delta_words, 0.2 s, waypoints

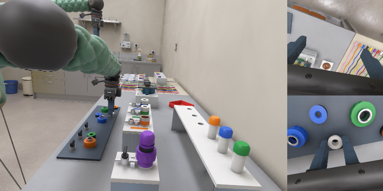R -135 301 789, 0 100 0, 0 0 100, 28. L -303 -32 1169, 0 100 0, -13 0 99, 110. Base. Camera 335, 2 26 96, 100 -7 0

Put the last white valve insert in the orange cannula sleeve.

R right 1 up 2 near 1 close 28 L right 0 B500500500
